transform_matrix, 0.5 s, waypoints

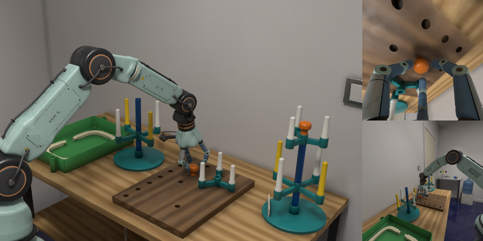R 491 -371 71, 17 -13 -98, 92 -34 21, 45, tips 0 -31 146, 25 15 146, -27 15 146. Base. Camera -902 -734 821, 89 26 -38, 29 -96 2
matrix: 0.355 0.919 0.173 0.491 0.933 -0.337 -0.126 -0.371 -0.058 0.207 -0.977 0.071; gripper: 0.045; thumb: 0.000 -0.031 0.146; index: 0.025 0.015 0.146; middle: -0.027 0.015 0.146
base: 0.000 0.000 0.000

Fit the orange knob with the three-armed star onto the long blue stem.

matrix: 0.357 0.918 0.172 0.491 0.933 -0.342 -0.112 -0.371 -0.044 0.201 -0.979 0.059; gripper: 0.030; thumb: 0.000 -0.023 0.146; index: 0.020 0.012 0.146; middle: -0.019 0.012 0.146
